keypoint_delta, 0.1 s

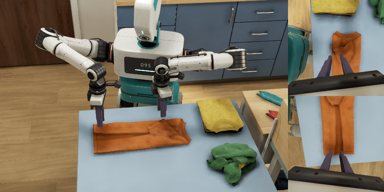R -171 1127 1111, 1 100 -8, -6 -8 -99, 30. L 101 1127 1181, 5 100 0, 28 -1 -96, 34. Base. Camera 2037, 1 66 75, 100 -2 0

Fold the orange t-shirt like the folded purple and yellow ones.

R504505494501500497495502510 L502504492491499504506499493
